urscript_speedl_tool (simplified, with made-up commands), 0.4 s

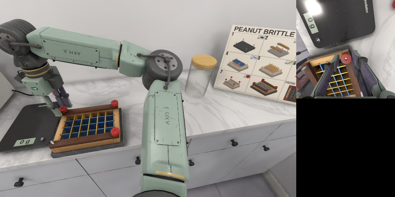R -315 364 346, 0 100 0, 10 0 99, 35. Base. Head 9 43. Camera 449, 0 68 73, 100 0 0

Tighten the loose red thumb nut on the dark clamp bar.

speedl(in_tool([-0.002, 0.001, 0.000, 0.00, 0.00, -2.12]), a=5)
rq_move(181)
set_base([0.000, 0.000, 0.000])
set_head([0.00, 0.00])
